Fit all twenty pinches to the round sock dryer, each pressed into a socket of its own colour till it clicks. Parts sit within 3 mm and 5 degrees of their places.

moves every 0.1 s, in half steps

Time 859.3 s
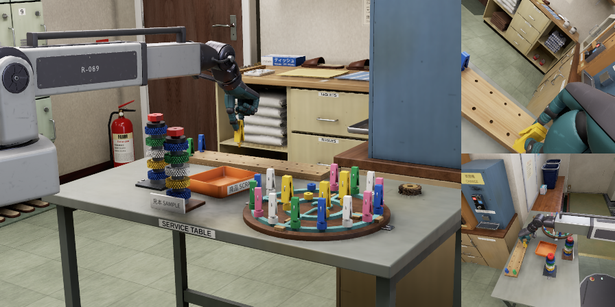C514 R504601742500600501555500583000t515535622i516563622m507532570r492528565l483531557e475549700

R548496401498500499500i502490498
R549498403
R549500403
R550500402
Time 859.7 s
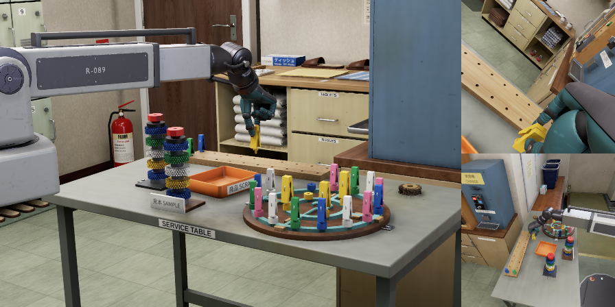C514 R514600720500600500555500584000t515535622i516563622m507532570r492528564l483531557e482549681

R548500401
R547502403
R549504403
R549504403497500501500
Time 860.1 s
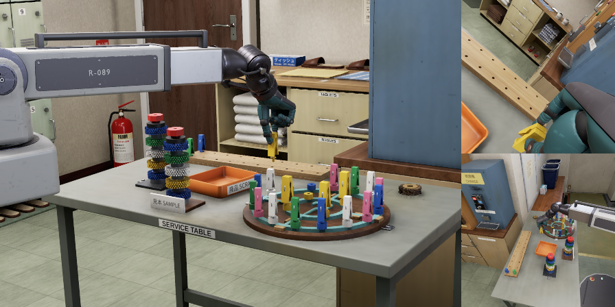C514 R524601699500600500555500584000t515535622i516563622m507532570r492528564l483531557e490549663

R547504403t503513495
R547506403
R547510403
R548514405
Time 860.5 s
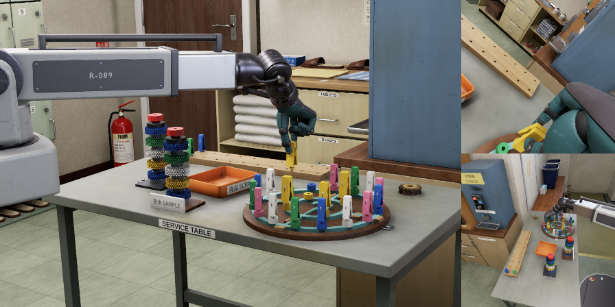C514 R534602678499600500555500584000t516535622i516563622m507532570r492528564l483531557e498550645

R543520412
R538524425
R524526454
R510526480
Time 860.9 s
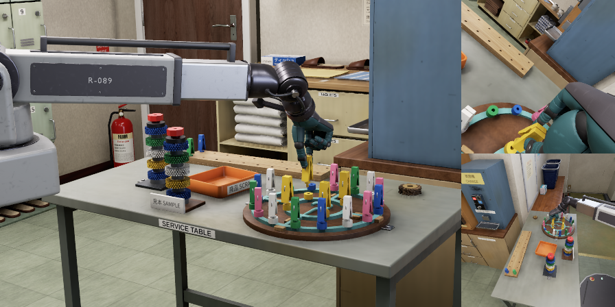C514 R541608664499600500555500584000t516535622i516563622m507532570r492528564l483531557e505554632

R504518495
hold
hold
R500500500
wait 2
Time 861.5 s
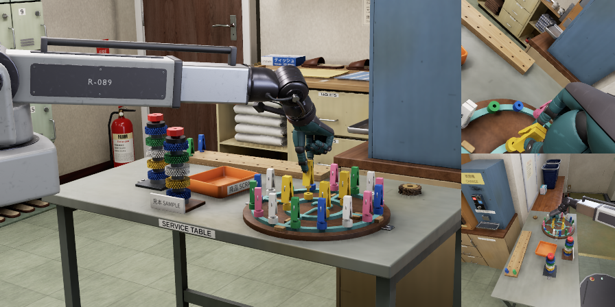C514 R541609663500600500555501583000t516535622i516563622m507532570r492528564l483531557e505556632

R501500503
hold
R499500502
hold
